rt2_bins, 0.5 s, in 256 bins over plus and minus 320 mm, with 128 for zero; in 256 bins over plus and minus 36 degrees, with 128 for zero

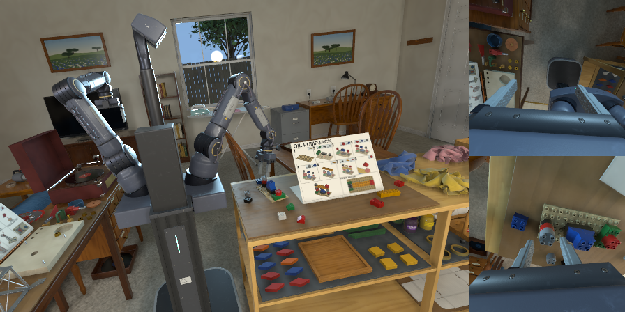R 137 -489 92, -11 22 -97, -90 -43 0, 48. L 352 271 463, 0 0 -100, 0 -100 0, 110. Base. Camera -1106 -119 661, 93 -16 -33, -21 -97 -11

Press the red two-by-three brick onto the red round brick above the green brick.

0 136 136 141 94 111 228 143 128 128 128 128 128 128 0 128 128 128
